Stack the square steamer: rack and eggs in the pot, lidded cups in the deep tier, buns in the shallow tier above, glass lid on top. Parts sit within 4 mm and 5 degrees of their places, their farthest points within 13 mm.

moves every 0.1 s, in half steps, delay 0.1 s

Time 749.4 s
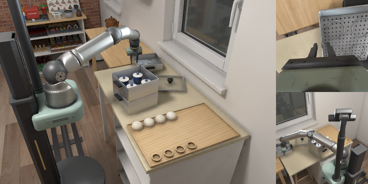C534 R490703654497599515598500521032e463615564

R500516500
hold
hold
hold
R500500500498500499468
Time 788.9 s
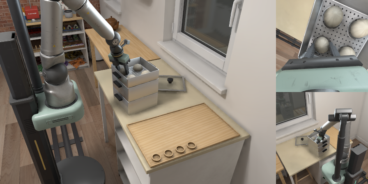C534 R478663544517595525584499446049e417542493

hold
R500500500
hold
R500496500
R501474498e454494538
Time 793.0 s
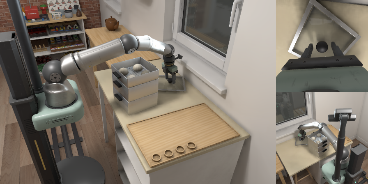C534 R553707593513599508555500417064e486614529

R500500500
hold
R500500500499500502460
R500500500499500502460
R500500500500500500460
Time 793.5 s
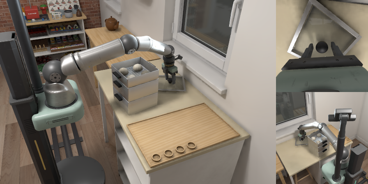C534 R553707593512599508555500417039e487614529

R500500500500500500490
R500496500500500500490
R500482500500500500490
R499462497
R495440493501490498500
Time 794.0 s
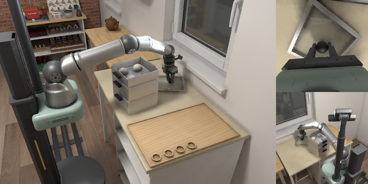C534 R553705593512599508555500416039e486612528

R487424487500480500500
R482416482500472500500
R479418480500466500500
R479422480500464500500e492452453
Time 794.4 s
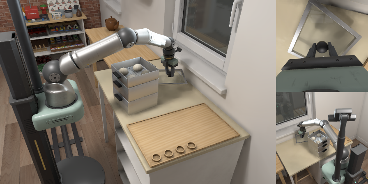C534 R550689589511599510569500427039e484599521

R480420481500462500500
R484418483500462500500
R484414487500464500500
R487408489500466500500
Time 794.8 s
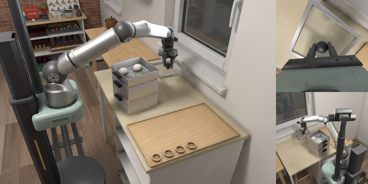C534 R546671585508599513587499450039e481590512

R488406487500470500500
R484416483503484499500
R479430480
R482448482500500500500
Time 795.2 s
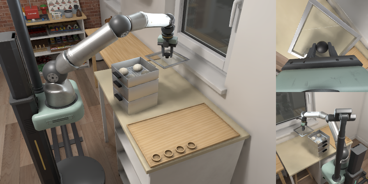C534 R542652582506599515594499466039e477581507

R487462489e491484487
R494480495
hold
hold
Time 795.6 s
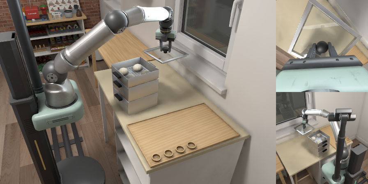C534 R540646580506599515594499467039e475579505

hold
R494482495
R484468487
R465464471
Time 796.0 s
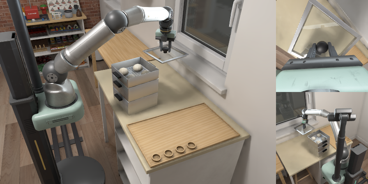C534 R539644579506599515594500466039e474576504

R448468456
R431474441500502500500
R421484434499502502500
R416490431e425442445
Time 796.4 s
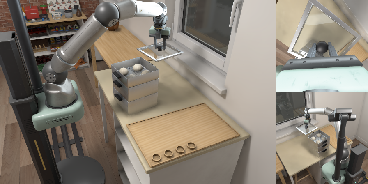C534 R527638569506599515594499465039e461563492

R417494429497502501500e420446449
R417496429e411448460
R418498432
R421508434499500502500
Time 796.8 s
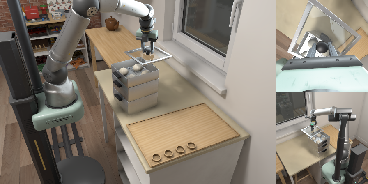C534 R508638553506599514593499464039e441551483

R429516440
R450526457
R470530476
R489518490
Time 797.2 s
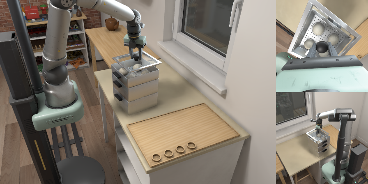C534 R495643542506599513593499464039e428546482

hold
R500498500500502500500
hold
hold
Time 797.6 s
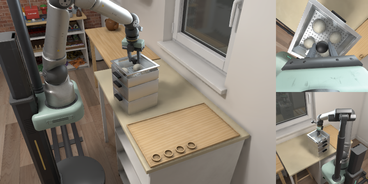C534 R494644541506599513593500463039e428546482

R500508500
R498518499
R498520499
R501514498
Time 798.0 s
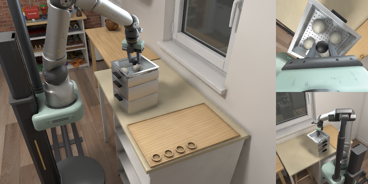C534 R494647541506599513593500464039e429546482

hold
hold
hold
R500500500500500500540
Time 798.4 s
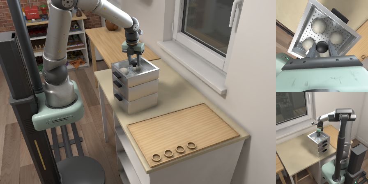C534 R494649541506599513593500464039e430547482

R500500500500502500540
R500500500500502500537
hold
R500486500
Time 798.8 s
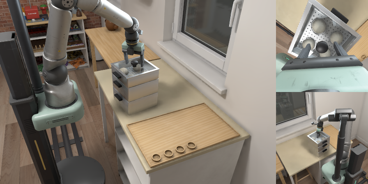C534 R494649541506599513593500463080e430547482

R500460500e479494498
R500434496
R503416486
R508418466
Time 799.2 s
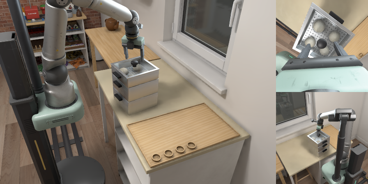C534 R494638540506599513593500463080e425545482

R514436436
R521458412e474498471
R521478403e490506453
R522490406e496508453
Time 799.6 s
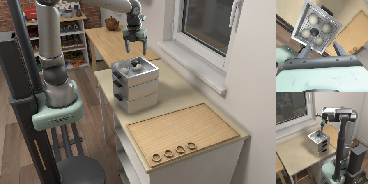C534 R498625525506599514593500463080e416543481

R519494413e497508461
R516494428e500508469
R513496446e500506478
R509498469
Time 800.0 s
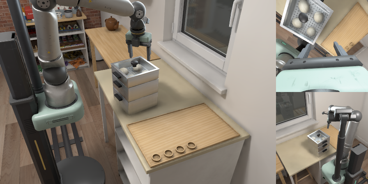C534 R502624506505599514593500463080e415545471

hold
hold
hold
R500500500
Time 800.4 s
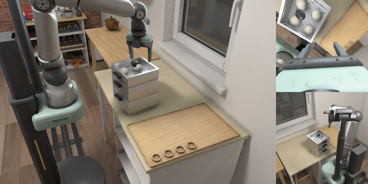C534 R503624505505599513593500463080e415546470

hold
hold
hold
hold
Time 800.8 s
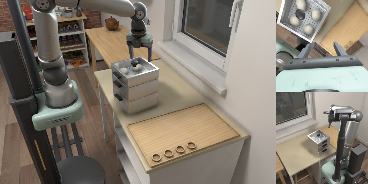C534 R503624504506599513593500463080e415546470

hold
hold
hold
hold
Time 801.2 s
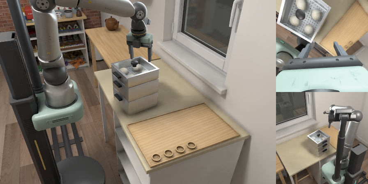C534 R503624505506599513593500463080e415546470

done
